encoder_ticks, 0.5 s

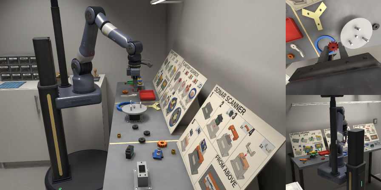R joints 60 34 79 1 67 -45, 300 -407 142, 0 2 -100, -26 -97 -2, 33. Torso joints 513. Base. Camera -73 -1557 529, 32 89 -33, 94 -35 -1
2727,2436,2951,2055,2815,1536,33,513,0,0,2048

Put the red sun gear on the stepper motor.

2820,2537,2812,2050,2848,1458,25,513,0,0,2048
